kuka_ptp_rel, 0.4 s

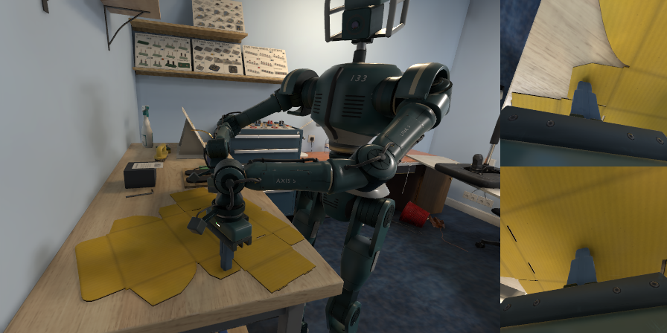R joints 53 36 -72 93 71 -73 52, 459 -108 895, 2 29 -96, -1 -96 -29, 0. L joints 58 3 -53 46 45 -89 32, 579 78 895, 0 -1 -100, -1 -100 1, 0. Torso joints 498. Base. Camera 840 460 1267, -61 -74 -29, -78 62 5

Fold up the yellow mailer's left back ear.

R: PTP_REL {A1 1.15, A2 -4.29, A3 -0.81, A4 -1.70, A5 -1.50, A6 -0.66, A7 4.42}
L: PTP_REL {A1 0.76, A2 1.84, A3 0.72, A4 -1.54, A5 0.84, A6 0.73, A7 -4.84}
